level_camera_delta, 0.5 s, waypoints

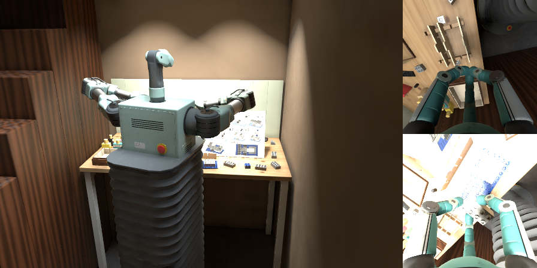R -36 663 1663, 2 96 27, -6 27 -96, 32, tips 0 -23 145, 22 10 146, -22 11 146. L -324 641 1656, 1 100 0, 17 0 -99, 0, tips 0 7 146, 6 -5 147, -7 -5 146. Base. Camera 810, 0 34 94, 100 1 0

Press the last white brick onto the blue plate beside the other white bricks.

R500545501500387501485t500501500i493499498m507498498 L501500500500500500500t500497499i495502498m504503498 B500500500
